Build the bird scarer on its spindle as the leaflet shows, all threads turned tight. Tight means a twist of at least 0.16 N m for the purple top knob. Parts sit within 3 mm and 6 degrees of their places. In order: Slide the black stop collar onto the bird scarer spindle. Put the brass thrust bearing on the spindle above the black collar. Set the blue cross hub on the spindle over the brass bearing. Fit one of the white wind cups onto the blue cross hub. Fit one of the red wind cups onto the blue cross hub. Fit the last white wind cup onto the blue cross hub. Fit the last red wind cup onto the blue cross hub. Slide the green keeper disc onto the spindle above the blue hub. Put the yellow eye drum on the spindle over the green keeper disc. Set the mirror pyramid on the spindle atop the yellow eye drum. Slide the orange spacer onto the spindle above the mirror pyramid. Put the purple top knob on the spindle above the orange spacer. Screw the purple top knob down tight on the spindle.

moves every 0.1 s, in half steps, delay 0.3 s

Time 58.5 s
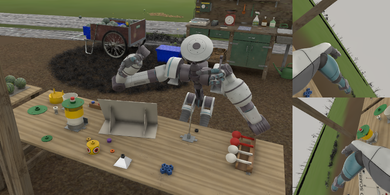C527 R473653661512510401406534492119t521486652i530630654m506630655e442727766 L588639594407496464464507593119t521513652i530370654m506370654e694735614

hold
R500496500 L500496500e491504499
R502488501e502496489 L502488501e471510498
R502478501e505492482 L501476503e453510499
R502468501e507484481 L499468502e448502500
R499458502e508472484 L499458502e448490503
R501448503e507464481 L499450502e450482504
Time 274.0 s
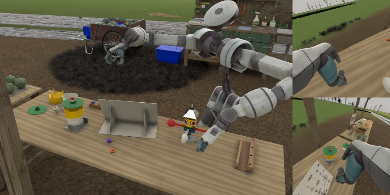C527 R442659695494593463401500517020t524530633i525587635m508554593e507638816 L582733545472594519554499584020t524470633i525413635m508446593e715631573

L507540400495446490500
L505538411496454491500
L504530429497464493500
L502520452498476496500
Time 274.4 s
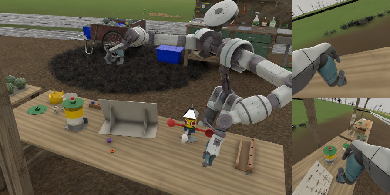C527 R442659695493593463401500517020t524530633i525587635m508554593e506638816 L584741523472596506515499599020t524470633i525413635m508446593e709643571

L502512475498486496500
L501506491
hold
hold
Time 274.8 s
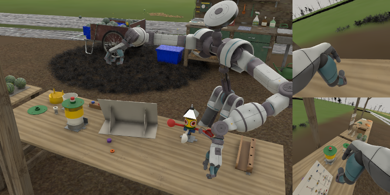C527 R442659695494593463401500517020t524530633i525587635m508554593e506638816 L585746510475597499493499600020t524470633i525413635m508446593e702655569

hold
hold
B500500499
B503498492
B509495479
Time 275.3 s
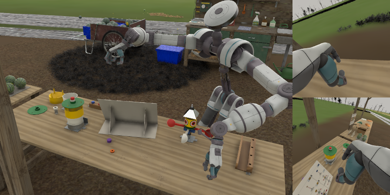C527 R442659695494593463401500517020t524530633i525587635m508554593e506638816 L585746509476597498492500600020t524470633i525413635m508446593e701657569

B516490464
L492500502 B521486449
B526483438
B529481429
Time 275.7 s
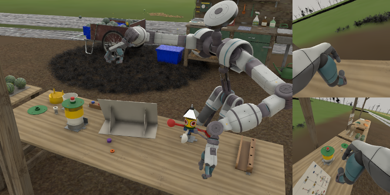C527 R440658702492593464402499521020t524530633i525587635m508554593e507638820 L575746512475597499496500600020t524470633i525413635m508446593e696657568

B531479425
B531478423
B530479425
B528481430
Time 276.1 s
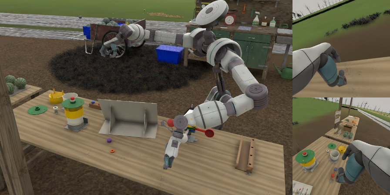C527 R423659744486593466408500538020t524530633i525587635m508554593e511638845 L522747532476597504514500599020t524470633i525413635m508446593e655657565

B525483438
B520486450
B515490464
B508495480
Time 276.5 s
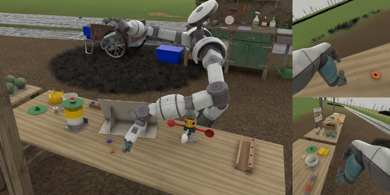C527 R415660795479593469417500556020t524530633i525587635m508554593e523638876 L468747567478597508534500594020t524470633i525413635m508446593e604657572

hold
hold
hold
hold
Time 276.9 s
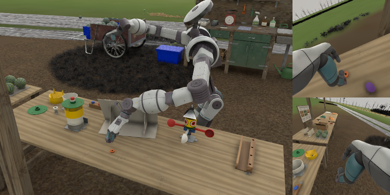C527 R416660818476593471423500564020t524530633i525587635m508554593e532638891 L447746586479597510542500591020t524470633i525413635m508446593e578657580

hold
hold
hold
hold
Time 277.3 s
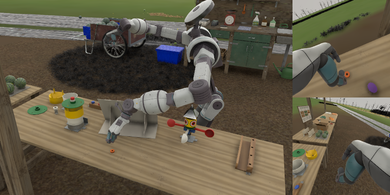C527 R416659816476593471423500563020t524530633i525587635m508554593e532638890 L449746584478597510542500591020t524470633i525413635m508446593e579657579

hold
hold
L499510502t500501500i500499500
L499520502
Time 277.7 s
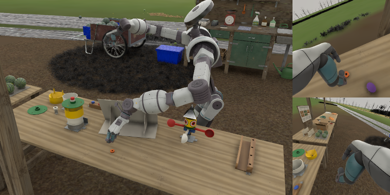C527 R416659817476593471423500564020t524530633i525587635m508554593e532638891 L448746585478597510542500591020t524470633i525413635m508446593e579657580

L499542502
L498558499
L498570499
L498566499
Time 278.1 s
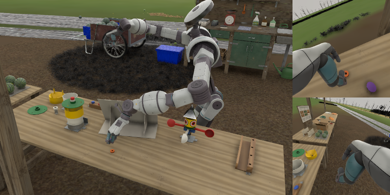C527 R416659817476593471423500564020t524530633i525587635m508554593e532638890 L448749585478597510542500591021t524471633i525413635m508446593e578658580

L497550501
L499532502
L500514500
hold
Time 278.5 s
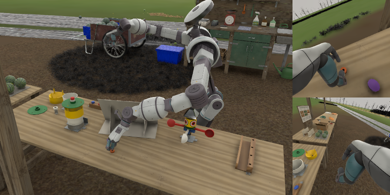C527 R416659817476593471423500564020t524530633i525587635m508554593e532638890 L448762585479597511542499591022t524471633i525412635m508446593e576665582

hold
hold
L500502500
L500506500
L499508502
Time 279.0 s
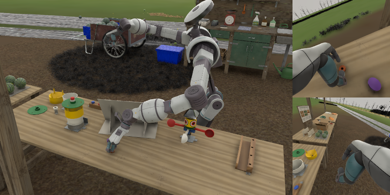C527 R416659817476593471423500564020t524530633i525587635m508554593e532638890 L448765585478597510542500591022t524471633i525412635m508446593e576668583

L499510502
L499510502
L500512500
L500512500
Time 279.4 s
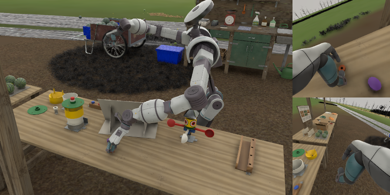C527 R416659817476593471423500564020t524530633i525587635m508554593e532638891 L447766585478597510542500591022t524471633i525412635m508446593e575669583

L500512500
L500512500
L500510500
L500510500
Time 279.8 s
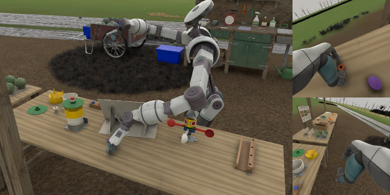C527 R416659817476593471423500564020t524530633i525587635m508554593e532638891 L447769585478597510542500591022t524471633i525412635m508446593e575670583

L500510500
L500512500
L500500500
hold
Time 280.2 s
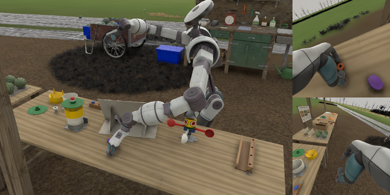C527 R416659817476593471423500564020t524530633i525587635m508554593e532638890 L447771585478597510542500591022t524471633i525413635m508446593e575672584

hold
hold
hold
hold
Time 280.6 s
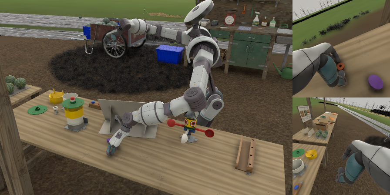C527 R416659817476593471423500564020t524530633i525587635m508554593e532639890 L447771585478597510542500591022t524471633i525413635m508446593e575672584

Lt500498500i500501500
Lt500495500i500505500
hold
Li500505500
Lt500498500i500505500
Li501505500
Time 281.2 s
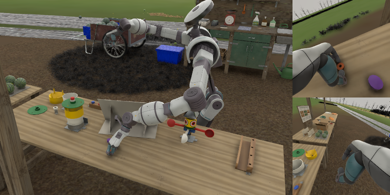C527 R416659817476593471423500564020t524530633i525587635m508554593e532638890 L447771585478597510542500591018t524468633i525415635m508446593e575672584

Lt500498500i501505500
Lt500501499i500501499
Lt500499499i500502499m500500496
hold
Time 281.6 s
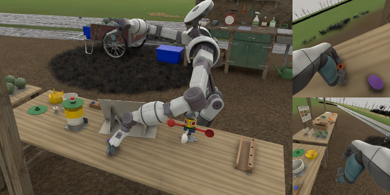C527 R416659817476593471423500564020t524530633i525587635m508554593e532638890 L447771585478597510542500591013t524466633i526420635m508446593e575672584

Lt500496499i500503499m500500496
Lm500500496
Lm500500496
Li501504499m500500496
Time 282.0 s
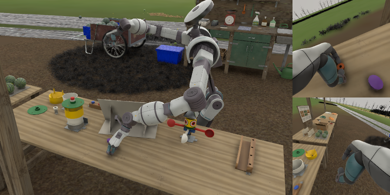C527 R416659817476593471423500564020t524530633i525587635m508554593e532638891 L447771585478597510542500591012t524466633i526421635m509445589e575672584

Lm500500496
Lm500500496
hold
L500490500
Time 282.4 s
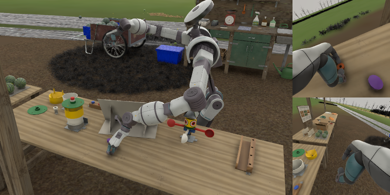C527 R416659817476593471423500564020t524530633i525587635m508554593e532638890 L447771585478597510542500591011t524465633i526421635m509445584e575672584

L499476502
L498450503500502500500t500497499m500499500
L496428510500504500500i500503499
L493406519500506500500m500500501
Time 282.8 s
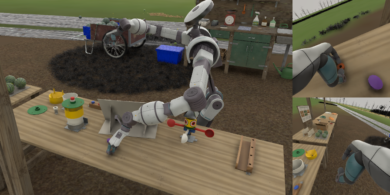C527 R416659817476593471423500564020t524530633i525587635m508554593e532638891 L447770585478597510542500591011t524465633i527422635m509445581e575672584

L490398534500510500500i500502499m500500502
L486394545500512500500t500498499m500501503
L483398553501512498500
L479398555501512498500
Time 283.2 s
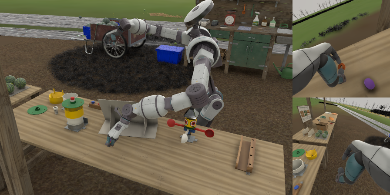C527 R416659817476593471423500564020t524530633i525587635m508554593e532638890 L446754588478597511545500589011t524465633i526422635m509445581e577665582

L479402560501514498500t501497499i501503499
L479404563500514500500m500499499
L479408567502514501500i501504499m500499498e482490503
L477410570502514501500t500496499i500504499
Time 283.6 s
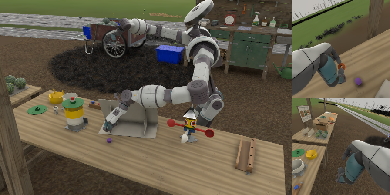C527 R416659817476593471423500564020t524530633i525587635m508554593e532638890 L443733599479597512552500585010t524465633i526422635m509446584e577658580

L474410571501514498500i500503499
L475414574501514498500t500498499i500502499
L472414577500514500500t500497499m500501501
L473420580500514500500m500501502
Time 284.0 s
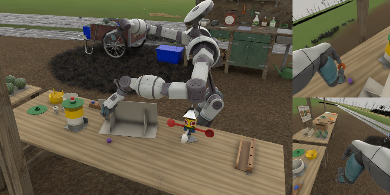C527 R416659817476593471423500564020t524530633i525587635m508554593e532639890 L439714613480597514561501580011t525465634i526423635m509445582e574657581

L474422583500512500500
L471426586500512500500m500500502e433518531
L471430586500512500500
L473440580501510498500
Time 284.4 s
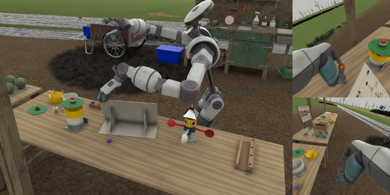C527 R416659817476593471423500564020t524530633i525587635m508554593e532638890 L434697629482597516568500573010t524465634i526422635m509446584e564661584

L477454573501508498500
L483476553
L489492533
L496502514500502500500
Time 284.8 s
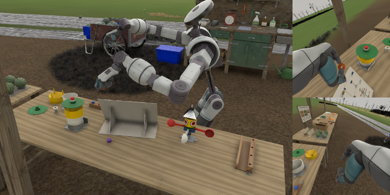C527 R416659817476593471423500564020t524530633i525587635m508554593e532638890 L429683646484597518573500568010t524465634i526422635m509446585e551665591

hold
L500500500
L500500500502500501500
hold
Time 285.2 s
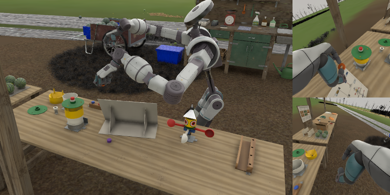C527 R416659817476593471423500564020t524530633i525587635m508554593e532639891 L427681652484597518575500567010t524465634i526422635m509446585e544667596

hold
hold
B499498505
B498494513
B497489524
